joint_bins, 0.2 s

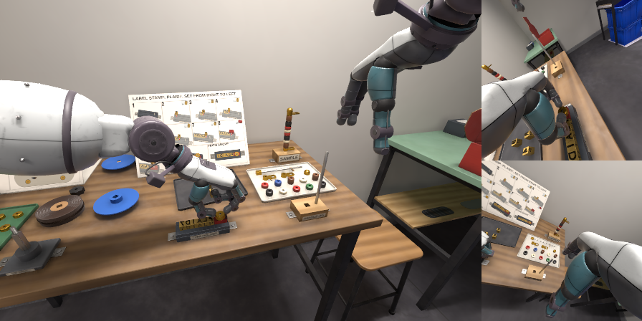R joints 136 58 -67 122 -102 97 -120, 659 -217 283, 0 0 -100, 100 0 0, 119, tips 21 -14 152, 30 130 154, 6 130 155. L joints 149 49 -118 115 108 -36 -13, 676 67 46, 2 -4 -100, -35 93 -5, 6, tips 24 -38 133, 26 -76 136, 9 -54 86. Torso joints 287. Camera 267 3 423, 88 2 -48, 3 -100 0

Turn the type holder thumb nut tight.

128 128 128 128 128 128 128 255 128 128 128 128 128 128 128 128 128 107 126 153 112 163 100 59 0 128 128 128 128 128 128 128 128 128 128
